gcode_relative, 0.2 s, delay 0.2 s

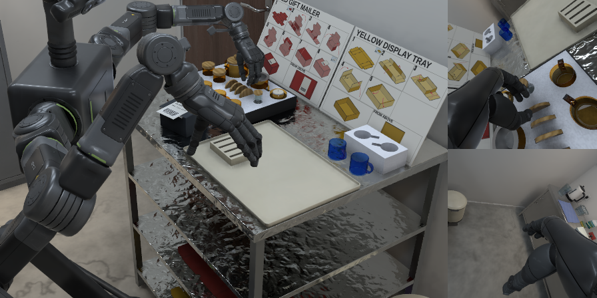R 429 -356 415, 0 0 -100, 100 0 0, 96, tips 15 -12 123, 21 106 124, 4 106 125, -13 107 122, -28 104 102. L 392 593 102, -1 1 -100, -72 70 1, 20, tips 15 -29 124, 24 -64 125, 7 -64 125, -10 -40 65, -21 -39 60. Base. Camera 550 -1325 1036, -10 84 -53, 99 12 0

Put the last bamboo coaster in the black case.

T2 G91 G1 X-13.9 Y-15.8 Z37.7 A0.0 B0.0 C0.0 S72.9
T2 M100 (thumb) 0.1 11.6 0.1
T2 M100 (index) 0.0 -11.4 0.0
T2 M100 (middle) 0.0 -11.2 0.0
